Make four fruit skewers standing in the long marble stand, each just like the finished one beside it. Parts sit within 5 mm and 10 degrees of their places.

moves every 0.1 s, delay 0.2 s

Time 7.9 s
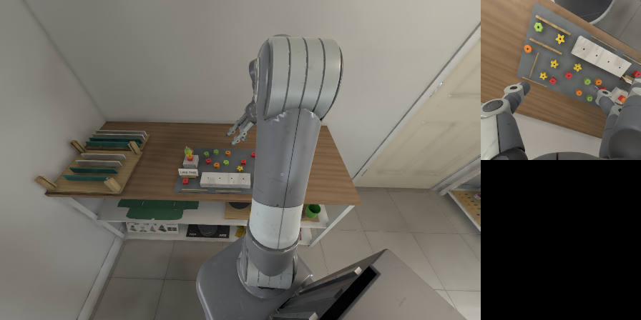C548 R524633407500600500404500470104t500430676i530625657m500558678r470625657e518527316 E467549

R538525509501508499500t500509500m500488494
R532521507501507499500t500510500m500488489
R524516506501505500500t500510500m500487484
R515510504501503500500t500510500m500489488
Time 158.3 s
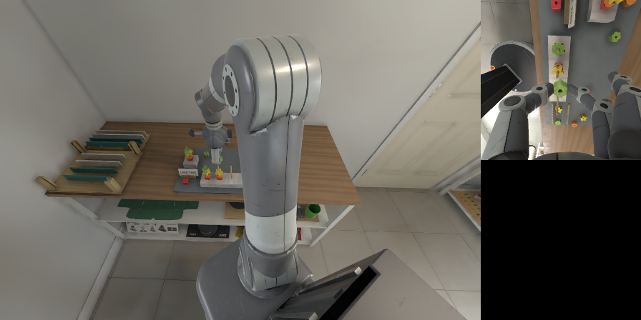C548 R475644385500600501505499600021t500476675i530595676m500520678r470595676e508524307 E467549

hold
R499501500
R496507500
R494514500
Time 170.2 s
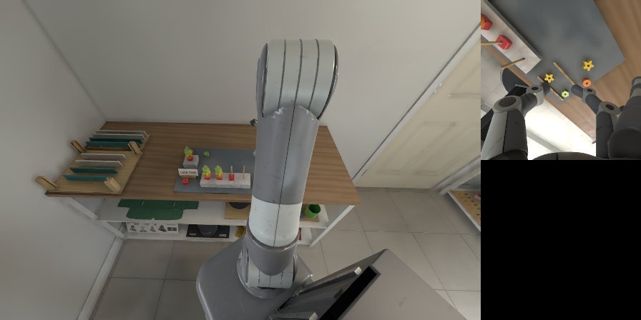C548 R535654398499600499577501564040t500467676i530624657m500530678r470624657e519529319 E467549

R537526512501516499500e515515526
R530530510500516499500
R522531507500514499500
R512529504501511499500
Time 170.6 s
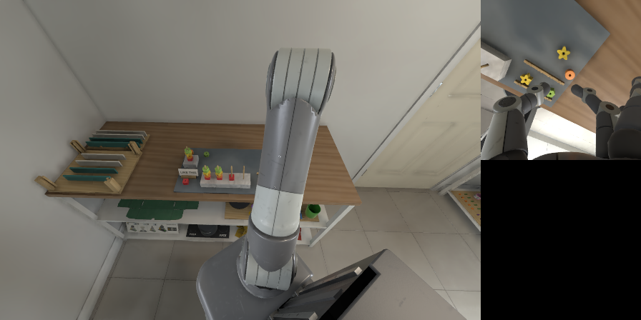C548 R552665403500600499591501542040t500467676i530624657m500530678r470624657e525535331 E467549

R505524501501509500500
R502518500501506500500
R501509500
R499503500
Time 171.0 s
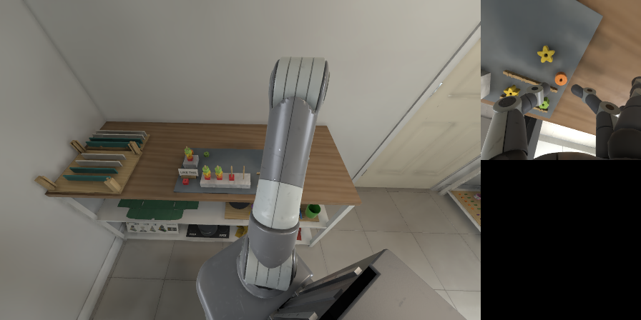C548 R556675404500600499596500530040t500467676i530624657m500530678r470624657e527540337 E467549

hold
hold
R500509500
R500518500500501500500
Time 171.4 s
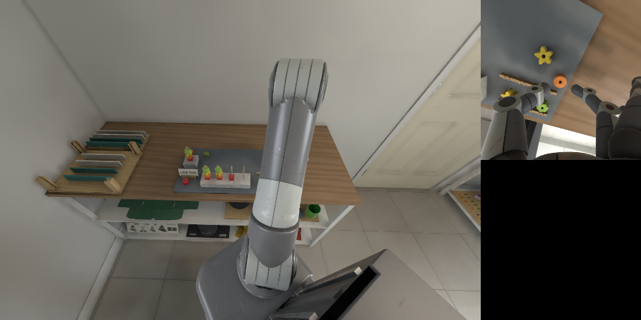C548 R556677404500600500596500529040t500467676i530624657m500530678r470624657e527541338 E467549

R500521500
R500518500
R500510499
hold
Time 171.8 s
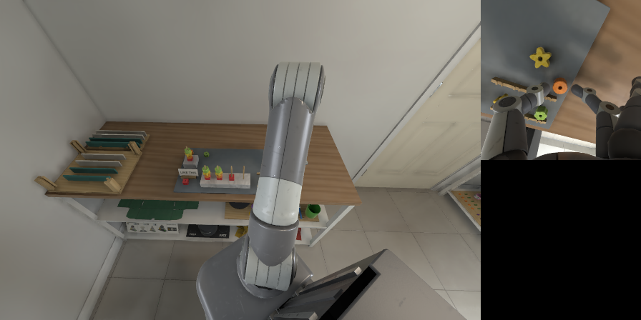C548 R556685405500600500596500528040t500467676i530625657m500530678r470624657e528544342 E467549

hold
hold
Rt500504500m500496500
Rt500505500m500495500
Rm500495500
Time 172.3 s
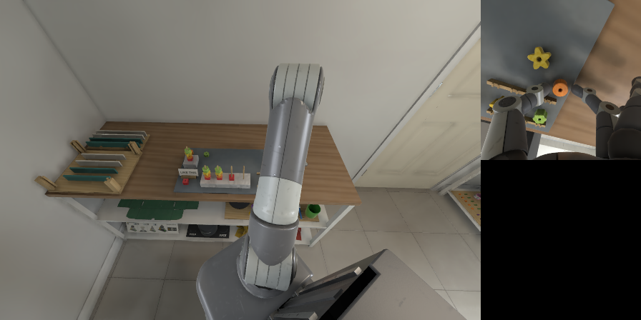C548 R556686404500600500596500528040t500467676i530625657m500530678r470624657e528545342 E467549

Rt500505500m500495500
Rt500505500m500495500
Rm500495500
Rt500501500m500498499
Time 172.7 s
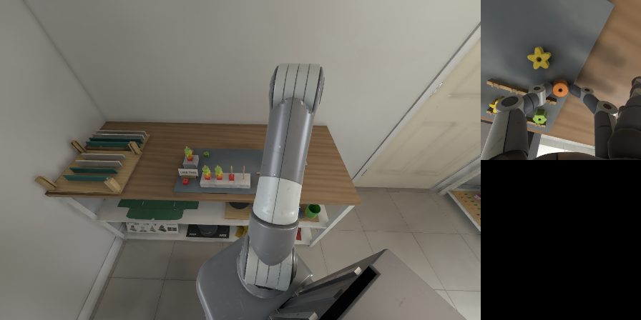C548 R556686404500600500596500528030t500472676i530625657m500525678r470624657e528545342 E467549

Rt500503499i500497503m500494498r500497503
Rt500506498i500493506m500489496r500494505
Rt500507497i500493506m500488496r500493506
R500499500t500508497i500492506m500488496r500492506
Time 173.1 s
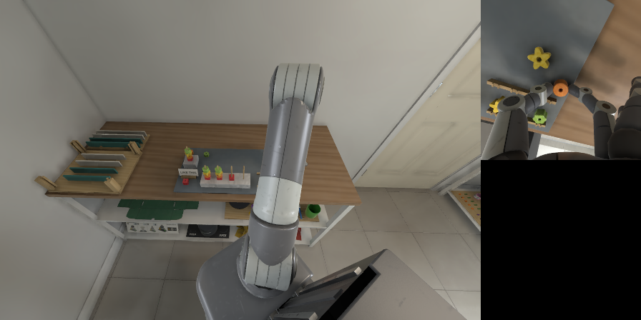C548 R556685404500600500596500528026t500474676i530624658m500523678r470623658e528544342 E467549

R500490500500499500500i500492506r500492506
R500479500500498500500t500507498i500492506r500492506
R500468500500494500500i500492505r500492505
R499460500500489500500i500492505r500492505
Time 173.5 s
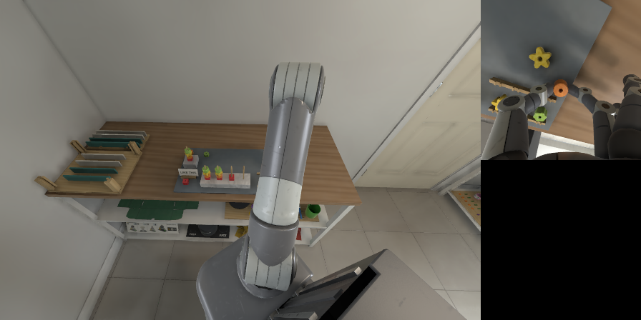C548 R556683404500600500596500529024t500475675i530614666m500522678r470614665e528544341 E467549

R499453500500485500500i500492505r500492505
R497451499499483500500i500492505r500492505
R490456496499481500500i500492504r500492504
R482464494499481500500
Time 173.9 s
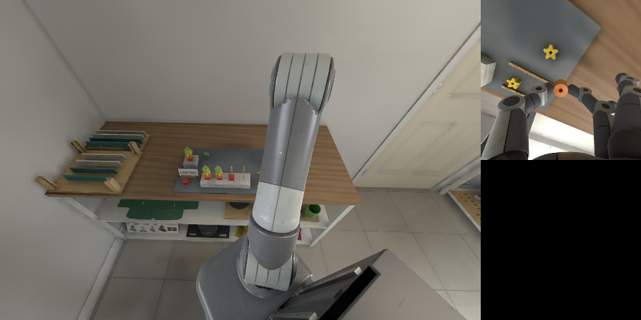C548 R555661404500600501587500549024t500475675i530603672m500522678r470603672e526535329 E467549

R474472492500481500500i500496502r500495502
R467480490500482500500i500496502r500496502
R461487487499482500500
R456492486499481500500
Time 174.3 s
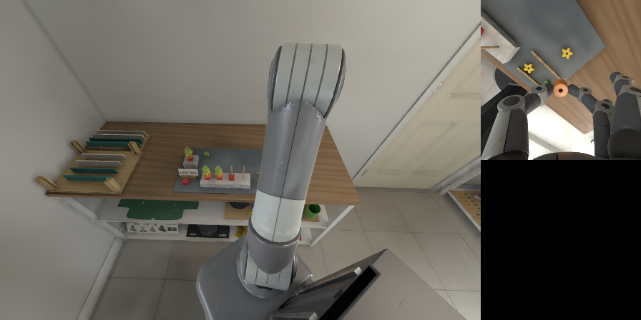C548 R544648401500600501570499572024t500475675i530597675m500522678r470597675e522528318 E467549

R453496485499481500500
R452497484499482501500
R451497484499482501500
R451498484500482500500
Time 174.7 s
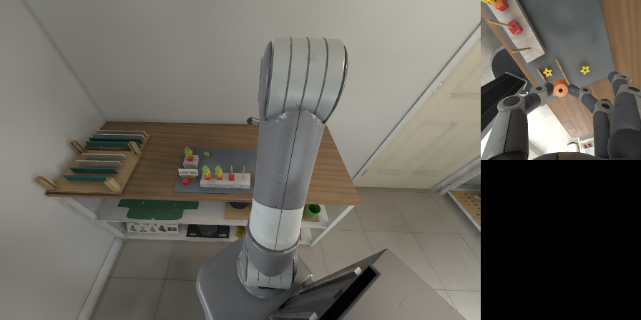C548 R527646395501600500550499587024t500475675i530595677m500522678r470595676e518526312 E467549

R453498485500482500500
R455497485499482501500
R460498487499485501500
R466498489500488500500
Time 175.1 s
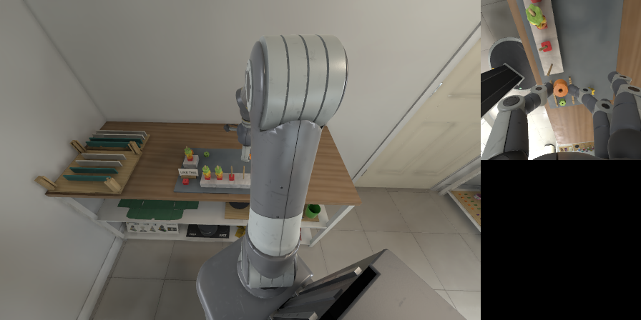C548 R503645388500600500520500598024t500475675i530595677m500522678r470594677e513523304 E467549

R474498491500490500500
R481499494500493501500
R491500497499497501500
R497500499499499501500
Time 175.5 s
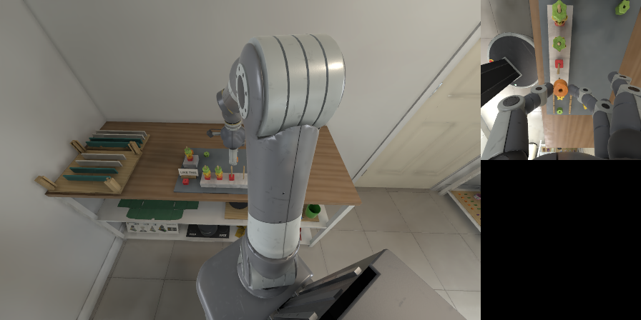C548 R492644384501600501506499600024t500475675i530595677m500522678r470594677e511523303 E467549

hold
hold
R498508500
R496516499
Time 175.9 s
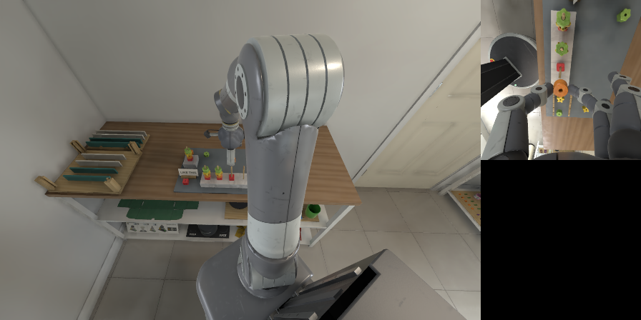C548 R490644384500600500504500600024t500475675i530595677m500522678r470594677e511523302 E467549

R496517499
R498514499
R500514499
R500515500
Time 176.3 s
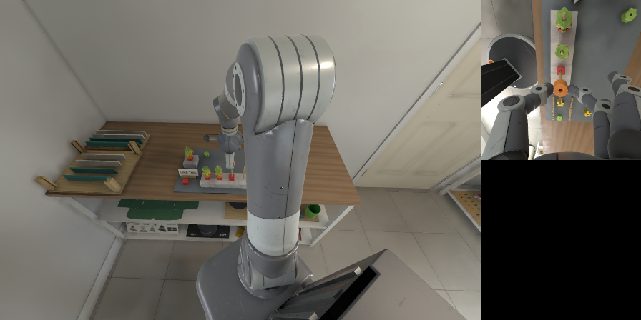C548 R489650383500600500504500600024t500475675i530595677m500522678r470594677e511524305 E467549

R499522501e502505514
R499529501e501507520
R500533501e499508522
R500532500
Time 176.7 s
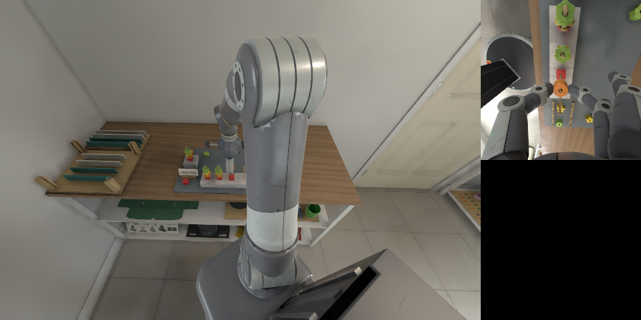C548 R489661384500600499504501600024t500475675i530595677m500522678r470594677e510526313 E467549

R500525499
R500516500501500500500
R500507500
R500502500
